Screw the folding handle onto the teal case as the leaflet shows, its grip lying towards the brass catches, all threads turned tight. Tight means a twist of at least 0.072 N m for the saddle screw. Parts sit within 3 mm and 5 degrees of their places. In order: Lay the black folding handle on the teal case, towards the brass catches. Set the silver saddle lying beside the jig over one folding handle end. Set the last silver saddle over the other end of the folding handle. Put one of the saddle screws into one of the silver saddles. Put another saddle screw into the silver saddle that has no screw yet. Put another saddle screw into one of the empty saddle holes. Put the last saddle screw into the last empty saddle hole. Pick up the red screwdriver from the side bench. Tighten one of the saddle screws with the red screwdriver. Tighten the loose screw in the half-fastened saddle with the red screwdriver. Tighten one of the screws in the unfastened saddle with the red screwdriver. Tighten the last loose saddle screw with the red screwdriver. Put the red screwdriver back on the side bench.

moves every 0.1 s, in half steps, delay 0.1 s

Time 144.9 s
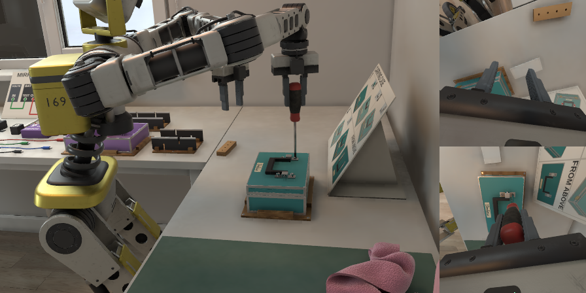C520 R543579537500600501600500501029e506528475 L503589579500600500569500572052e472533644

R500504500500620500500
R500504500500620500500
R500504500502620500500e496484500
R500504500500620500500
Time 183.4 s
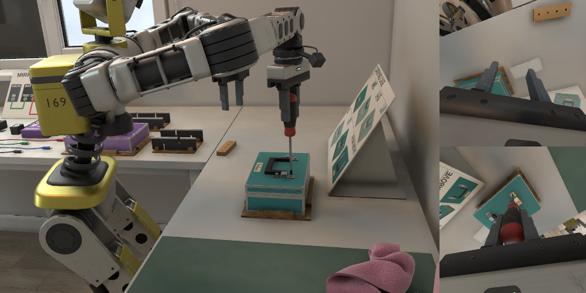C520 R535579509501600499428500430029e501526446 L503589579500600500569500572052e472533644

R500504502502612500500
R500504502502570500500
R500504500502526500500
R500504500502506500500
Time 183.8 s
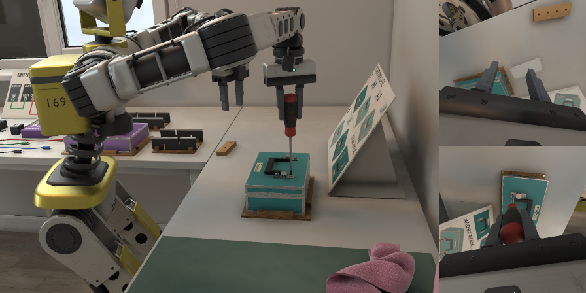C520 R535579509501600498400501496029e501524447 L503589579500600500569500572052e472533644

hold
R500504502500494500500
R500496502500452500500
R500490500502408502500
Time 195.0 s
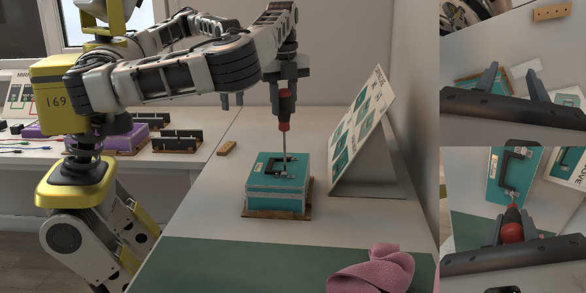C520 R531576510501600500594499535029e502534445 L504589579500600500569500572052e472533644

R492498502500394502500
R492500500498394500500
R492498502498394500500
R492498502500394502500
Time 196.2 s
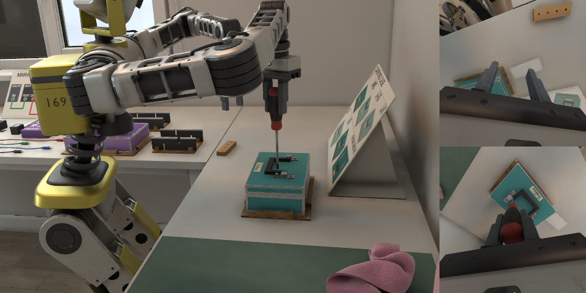C520 R527575511500600500430500571029e502535445 L504589579500600500569500572052e472533644

R500506500498500502500
R500512502498498502500
R500516502
R500514500500508500500
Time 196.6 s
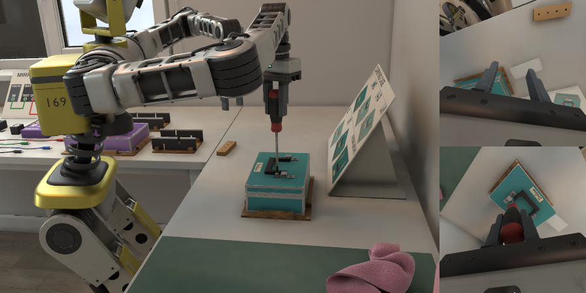C520 R527577511499600499429500571029e503536446 L504589579500600500569500572052e472533644

R500510500500550500500
R500506500500594500500e498492498
R500506500500616500500
R500504498502620500500
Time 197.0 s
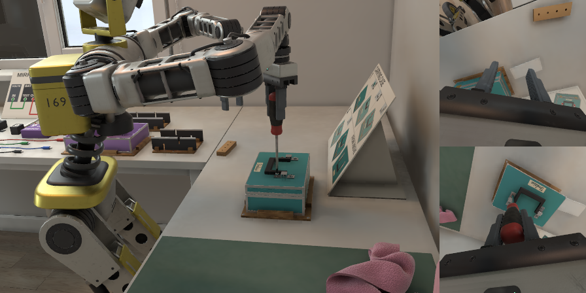C520 R527578511499600499468501595029e503535446 L503589579500600500569500572052e472533644

R500504498502620500500
R500504500500620500500
R500504500500622500500e496486496
R500504500500622500500
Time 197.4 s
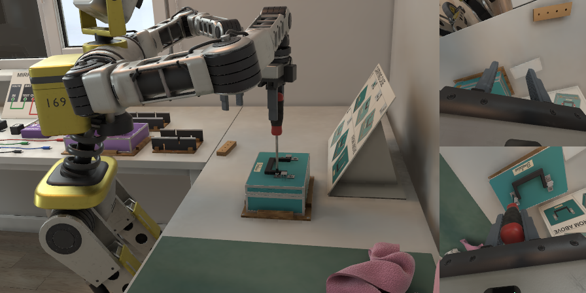C520 R527578511499600500554500584029e502534444 L503589579500600500569500572052e472533644

R500504500502620500500
R498504500502620500500
R498504500500620500500
R500504500500620500500
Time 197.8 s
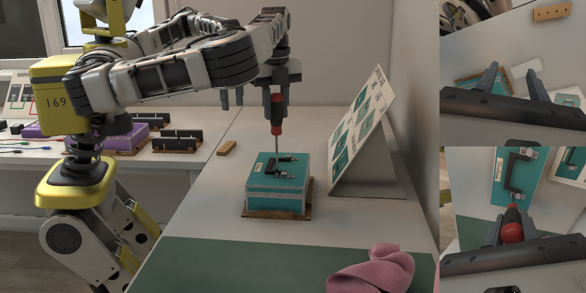C520 R527578511500600502599500510029e501531443 L504589579500600500569500572052e472533644

R500504500500620500500e496484498
R500504500502622500500
R498504502500622500500
R500504502500620500500
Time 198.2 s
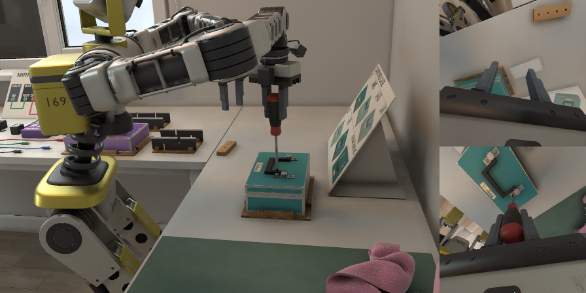C520 R527578511501600501570500429029e500528443 L503589579500600500569500572052e472533644

R500504502500620500500
R500504502502620500500e496480506
R500504502500620500500
R500504502500620500500
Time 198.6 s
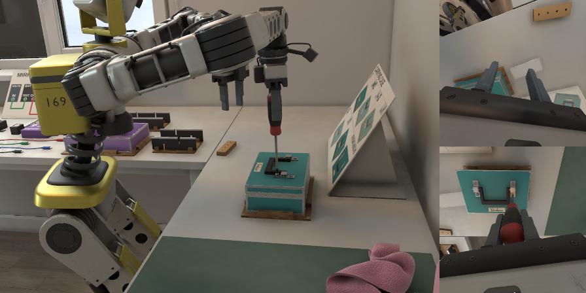C520 R527578511502600500488500401029e500525444 L503589579500600500569500572052e472533644

R500504500500622500500
R500504500502622500500
R500504500500620500500
R502504502500612500500
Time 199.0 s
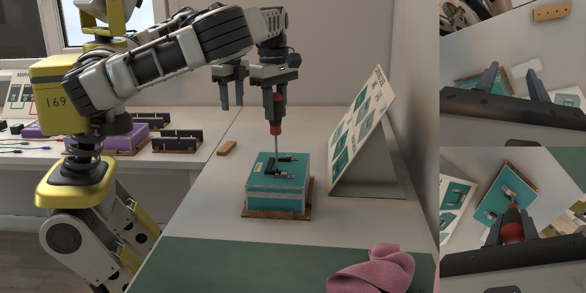C520 R527579511501600499415500447029e499521445 L503589579500600500569500572052e472533644

R500504502500570500500
R500504500500526500500
hold
hold
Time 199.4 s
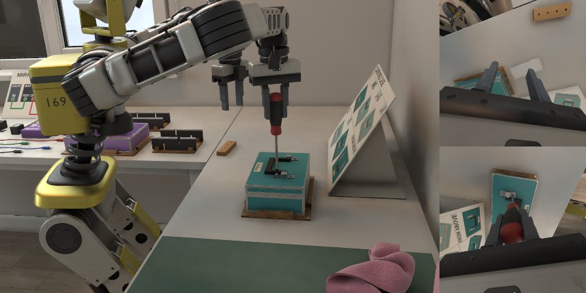C520 R527579511500600498401500488029e498519446 L503589579500600500569500572052e472533644

R500496500500450500500e498498498
R500490500500402500500
R500490500500384500500
R498496500500382500500
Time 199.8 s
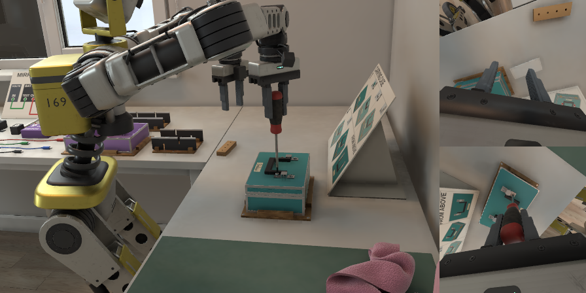C520 R527577511501600499417500445029e498520446 L504589579500600500569500572052e472533644

R498498500500382500500
R500500500500382500500
R500500498500382500500
R500500498500382500500
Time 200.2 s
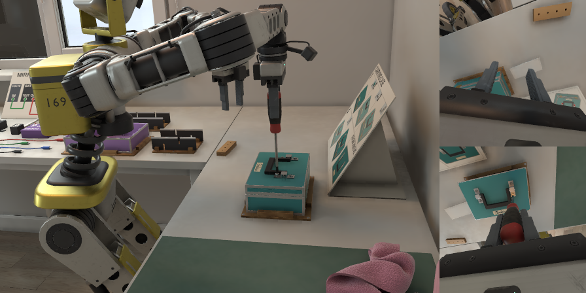C520 R527577511502600500490500401029e499524444 L504589579500600500569500572052e472533644

R500500500500384500500e502510496
R500500500500384500500
R500498500500382500500
R500500500500382500500
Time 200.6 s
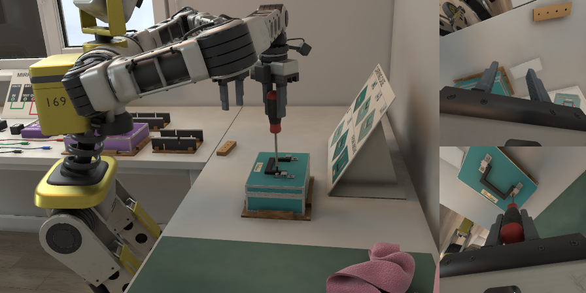C520 R527577511501600501570500428029e500527443 L504589579500600500569500572052e472533644

R502500500500382500500
R502500498500382500500
R500498500500382500500
R500500500500382500500e502504504
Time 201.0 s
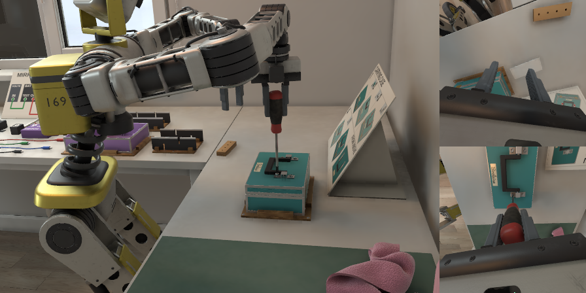C520 R527577511500600502600500508029e501531443 L504589579500600500569500572052e472533644

R500500502500382500500
R500500500500382500500
R500500500500382500500
R500500500498382500500
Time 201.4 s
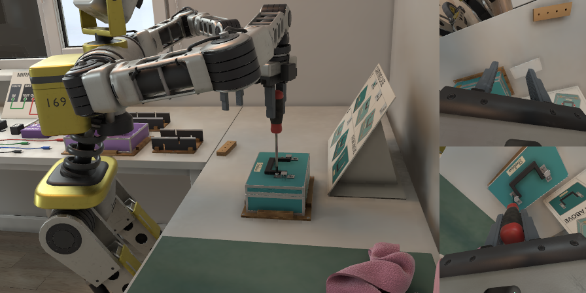C520 R527577511499600501557500582029e502533444 L504589579500600500569500572052e472533644

R500502502498382500500
R500506502500390500500
R502508500500432500500
R500510498500484500500
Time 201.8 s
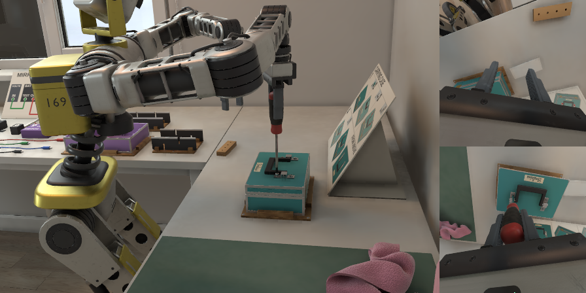C520 R527578511499600500480500598029e503536445 L504589579500600500569500572052e472533644

R500506500500544500500
R500504500500592500500e496488494
R500504500500614500500
R500504498500620500500
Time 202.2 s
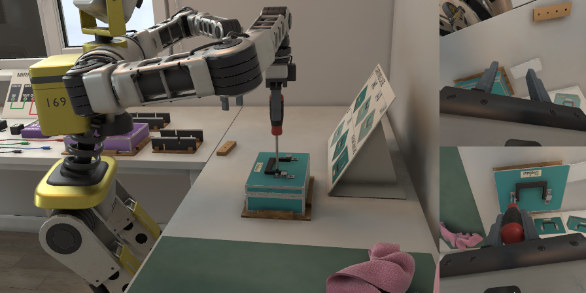C520 R527579511499600500520500598029e502535445 L504589579500600500569500572052e472533644

R500504498502620500500
R498504500502620500500
R498504500500620500500
R498504500500620500500
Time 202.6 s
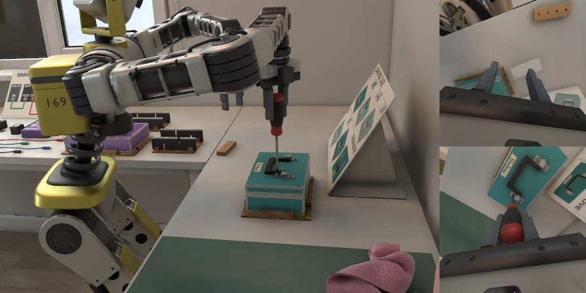C520 R527579511499600501588500547029e502533444 L503589579500600500569500572052e472533644

R498504500500620500500e496486496
R498504502500620500500
R500504502500620500500
R500504500502618500500
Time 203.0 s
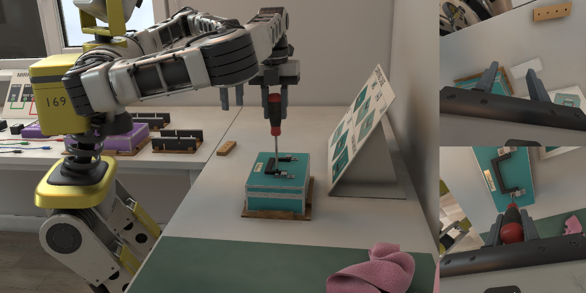C520 R527579511501600501592500461029e501531443 L503589579500600500569500572052e472533644

R500504500502618500500
R500504502502618500500e496482502
R500504502500620500500
R500504502500620500500
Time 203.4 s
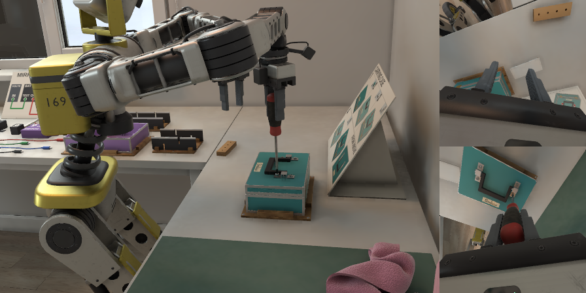C520 R527579511502600500529500404029e500528443 L503589579500600500569500572052e472533644

R500504502502620500500
R500504502502618500500
R500504502500618500500
R502504502500620500500e496480508
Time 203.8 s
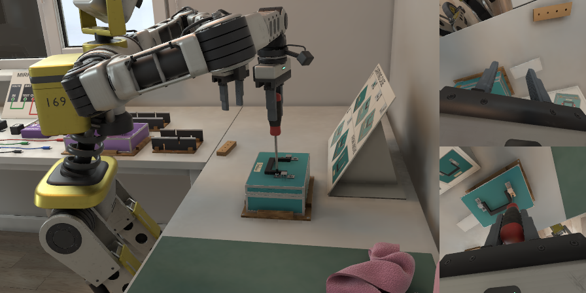C520 R527579511502600499445500416029e500525444 L503589579500600500569500572052e472533644

R502504500500620500500
R500504500502610500500
R500504500500570498500
R500504500500526500500
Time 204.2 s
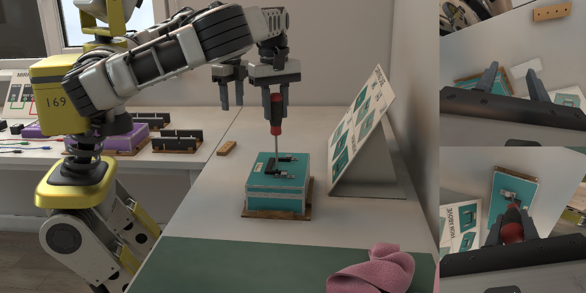C520 R527579511501600499402500482029e499521446 L503589579500600500569500572052e472533644

R500504500500506500500
hold
hold
R500496500500450500500
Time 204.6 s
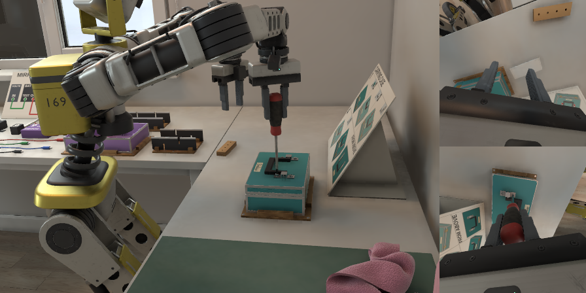C520 R527579511501600498401500488029e499520446 L503589579500600500569500572052e472533644

R500490500500402500500
R500490500500384500500
R498496500500382500500
R500498500500382500500
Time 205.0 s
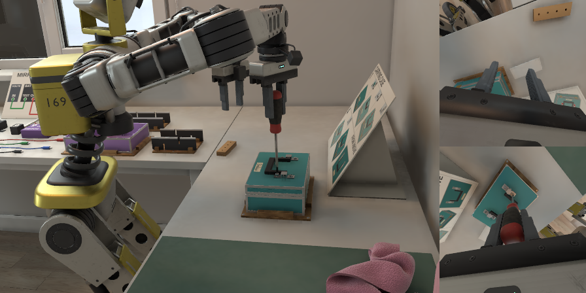C520 R527577511501600499431500428029e499523445 L504589579500600500569500572052e472533644

R500500500500382500500e502510496
R500500500500382500500
R500500500500382500500
R500500500500384500500
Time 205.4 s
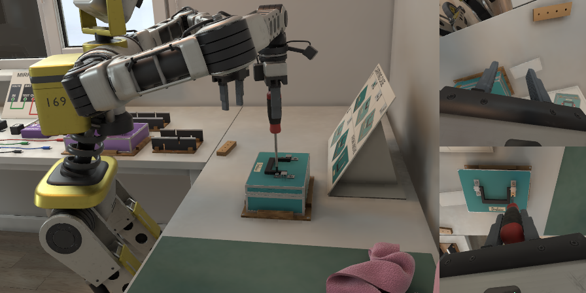C520 R527577511502600501512500401029e500526444 L504589579500600500569500572052e472533644

R500500500500384500500
R500500498500382500500
R500498498500382500500
R500500500500382500500
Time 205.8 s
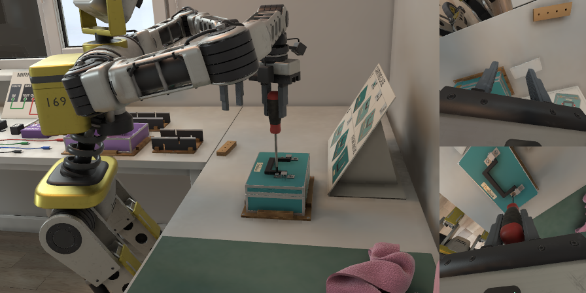C520 R527577511501600502584500445029e501530443 L504589579500600500569500572052e472533644

R502500500500382500500e502508502
R502500500500382500500
R500498500500382500500
R500500500500382500500
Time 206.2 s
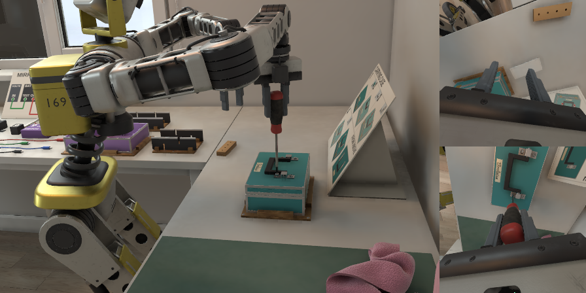C520 R527577511499600502596500529029e501532443 L504589579500600500569500572052e472533644

R500500500500382500500
R500500502500382500500
R500500502500382500500e502502504
R500502500498382500500
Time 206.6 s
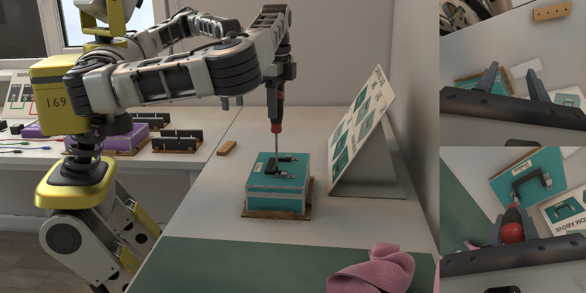C520 R527577511498600501538500592029e502535444 L504589579500600500569500572052e472533644

R500504500500390500500
R500510500500430500500
R502510500500482500500
R500506500500546500500
